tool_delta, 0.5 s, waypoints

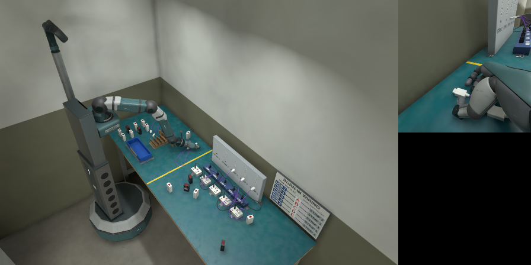R -5 1618 1742, 46 65 61, 80 0 -59, 18, tips 17 24 107, 17 70 108, 6 43 73. Base. Camera 1617, 1 65 76, 100 -1 0

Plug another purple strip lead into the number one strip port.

R498499502501500501491t500505500i501491500m500500501 B500500500
